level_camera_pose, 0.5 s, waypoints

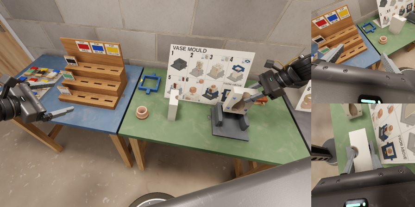R 401 465 423, -56 82 11, 19 0 98, 40. L -337 372 334, 45 51 73, 66 36 -66, 110. Base. Camera 650, 0 77 63, 100 0 0
R600616356444582511519500598040 L416593334545551573566536434110 B500500500

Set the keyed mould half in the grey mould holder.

R600627357443581512520500598030 L416593333
